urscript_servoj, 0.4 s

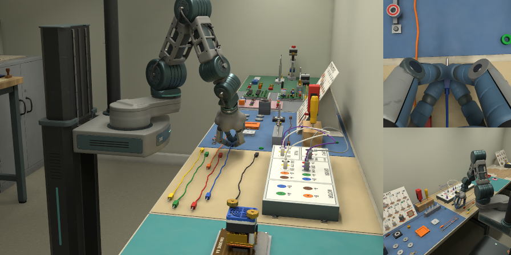R joints -56 90 23 137 -32 33 27, 396 162 43, 2 53 -85, 69 -62 -38, 8, tips 0 -9 157, 8 0 157, 0 18 155, -18 0 155. Torso joints 555. Base. Camera 618 -1551 525, -21 95 -24, 98 22 1
servoj([-0.9753, 1.5737, 0.4075, 2.3969, -0.5667, 0.5820, 0.4772])
rq_move(242)
set_thumb([0.000, -0.009, 0.157])
set_index([0.008, 0.000, 0.157])
set_middle([0.000, 0.018, 0.155])
set_ring([-0.018, 0.000, 0.155])
set_torso([0.555])
set_base([0.000, 0.000, 0.0000])

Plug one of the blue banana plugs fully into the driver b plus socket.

servoj([-0.9263, 1.5787, 0.3006, 2.3791, -0.6087, 0.7144, 0.5120])
rq_move(255)
set_thumb([0.000, 0.008, 0.146])
set_index([-0.017, 0.000, 0.139])
set_middle([0.000, -0.004, 0.142])
set_ring([0.004, 0.000, 0.142])
set_base([0.000, 0.000, 0.0003])
